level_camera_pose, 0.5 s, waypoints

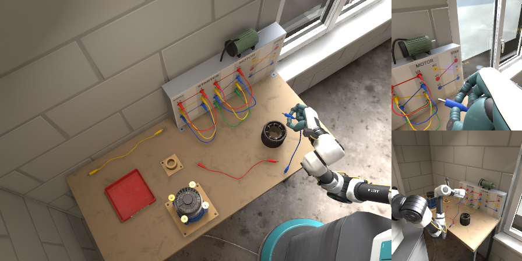R 292 1093 513, -61 69 40, 37 -19 91, 1, tips 18 34 106, 19 56 108, 7 45 62, -10 43 56, -22 42 51. Base. Camera 1418, -4 92 39, 100 5 0
R573773378439569540537481591001t500500500i500500500m500500500r500500500l500500500 B500500500

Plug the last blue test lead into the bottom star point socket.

R572773376439569540538480591000t500505498i500495497l501500500 B503464483
